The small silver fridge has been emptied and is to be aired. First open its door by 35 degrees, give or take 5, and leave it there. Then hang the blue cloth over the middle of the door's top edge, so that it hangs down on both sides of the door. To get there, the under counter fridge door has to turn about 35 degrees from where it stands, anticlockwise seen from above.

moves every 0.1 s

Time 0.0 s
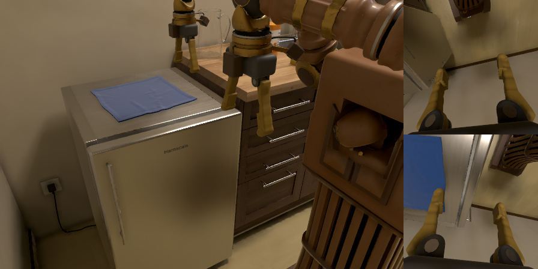C530 R486576486501600500549499413100e551497452 L519567381500600500549500413100e581525338

R502500500 L503500500
R500502496500501501500 L504499497
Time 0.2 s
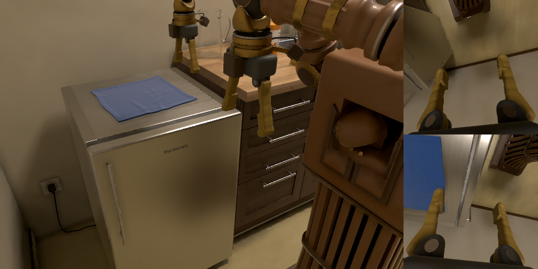C530 R486576486502600500549499413100e551497452 L519567381500600500549500413100e581525338

R498505489499502503492 L507499491
R494512477498504506500 L512499482
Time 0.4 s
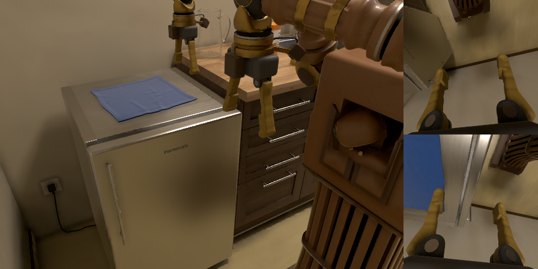C530 R485577484500600500548500412098e551497451 L520567379500600500549500413100e582525337

R490518465498505509485 L517500473
R485525454497507512500 L521500467
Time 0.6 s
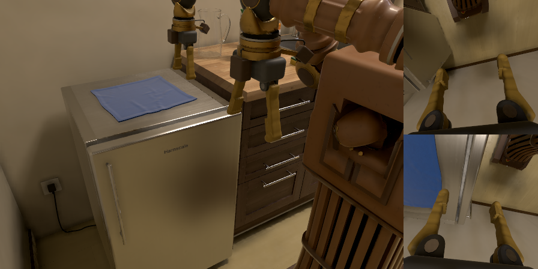C530 R484580479495600499546501411085e552497449 L522567375500600500549500413100e583525333

R482530446497509515492 L523500463
R478534443496510517500e491517466 L524499462
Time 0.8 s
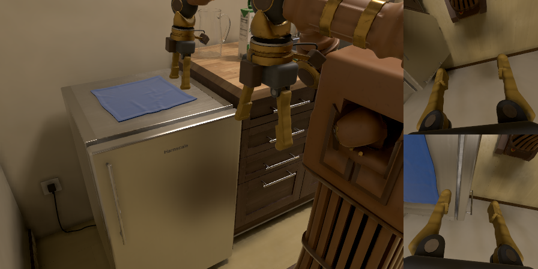C530 R480585470488599498541503409077e553498445 L525567369500600500549500413100e587525327

R476538443495511518492e488519467 L523499463
R473541446495511518500 L521499467
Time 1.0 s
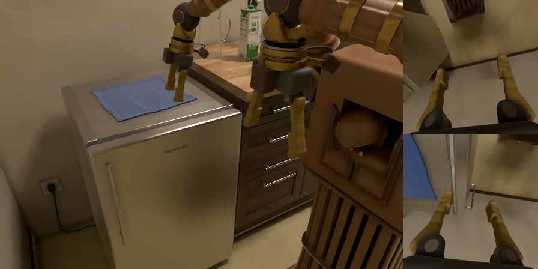C530 R476591461478598496536504407069e553499440 L529567363500600500549500413100e590525322

R470544450495511518493 L517499473
R468547454495511518500 L513499481
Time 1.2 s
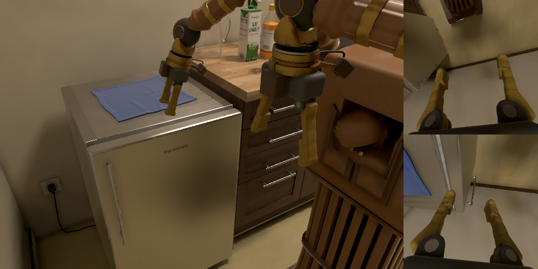C530 R471598453469595496530505405062e552501437 L531567358500600500549500413100e594526318

R466549458495511519492
R464552463495511519500
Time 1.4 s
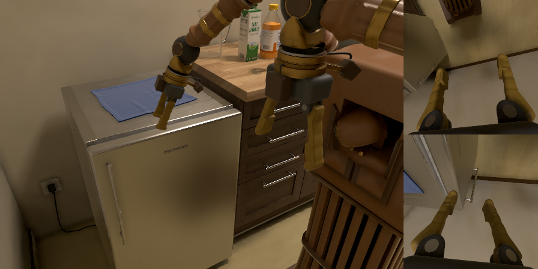C530 R466605446460592496524506403054e548504437 L532567357500600500549500413100e595526316

R464556470495512518493
R463557476495512517500
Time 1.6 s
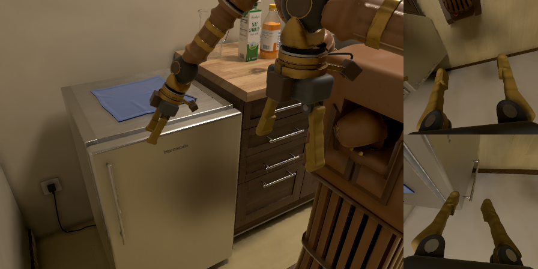C530 R460614441451587496517505402047e541506441 L533567356500600500549500413100e596526315

R461556479495511517494
R458552482495511518500
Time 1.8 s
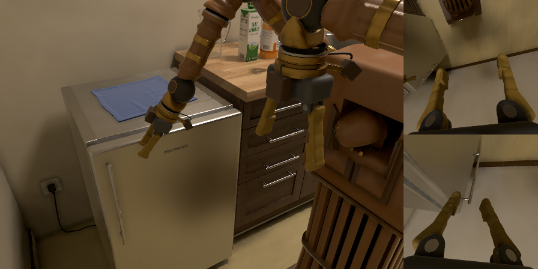C530 R454624437445583497512504401041e529512456 L533567357500600500549500413100e596526315

R458549484495511518497
R462543487495510516500
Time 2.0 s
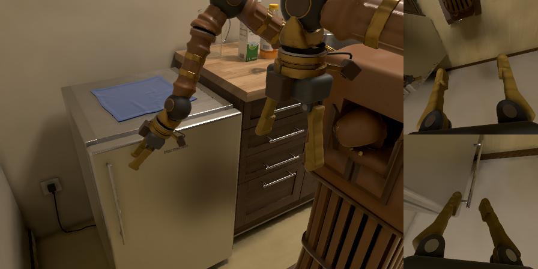C530 R447631434437578499505503400038e520522463 L532567357500600500549500413100e596526315

R469536490496508514500
R479526495497505510500
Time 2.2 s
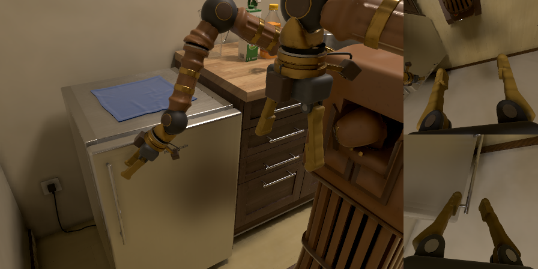C530 R442637432432573500501501400038e514531464 L532567357500600500549500413100e596526315

hold
hold
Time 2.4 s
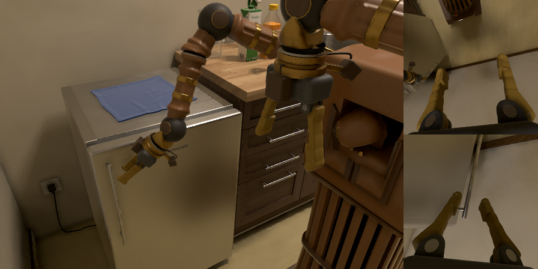C530 R440639432430571501499500400038e512536463 L532567356500600500549500413100e596526315

hold
hold
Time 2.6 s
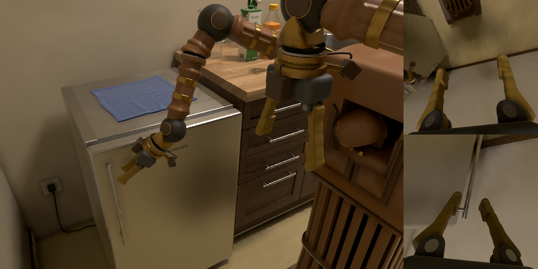C530 R440640432429571500499500400038e512536463 L533567357500600500549500413100e596526316

hold
hold
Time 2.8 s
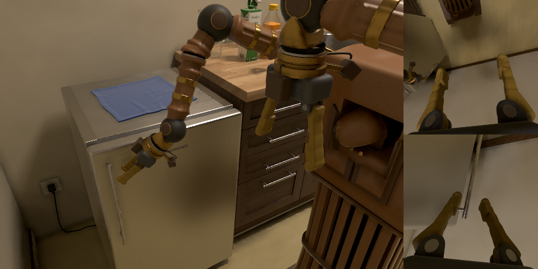C530 R440640432429571500499500400038e512537464 L532567357500600500549500413100e596526316

hold
L503499502
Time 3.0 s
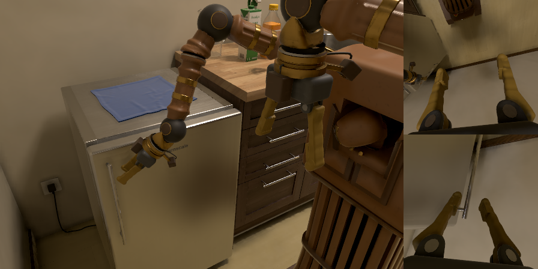C530 R440640432429571500499500400038e512537464 L532567357500600500549500413100e596526316

R503499503
hold
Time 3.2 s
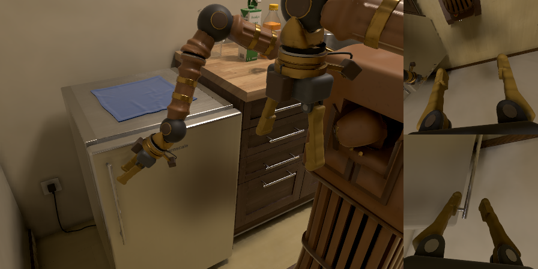C530 R440640432429571500500500400038e512537464 L533567357500600500549500413100e596526315

hold
hold
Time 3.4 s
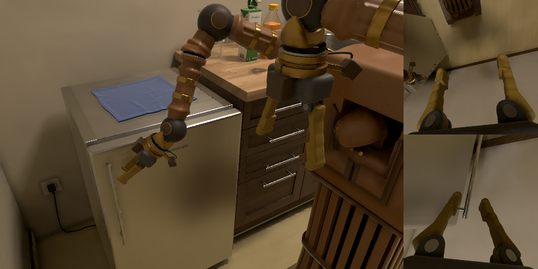C530 R440639432429571500500500400038e512536464 L533567357500600500549500413100e596526315

R501500503
R496505503
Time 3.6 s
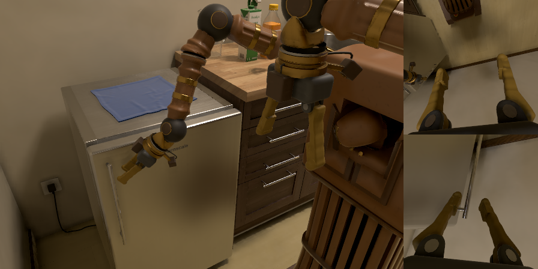C530 R440640432429571500500500400038e512536464 L533567357500600500549500413100e596526315

R491510504
R486516504
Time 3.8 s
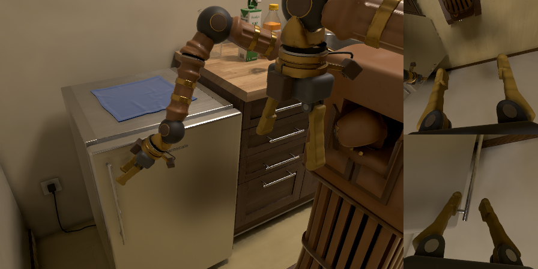C530 R438641432429571500499500400038e511538464 L533567357500600500549500413100e596526315

R483519504500500500494
R482521504
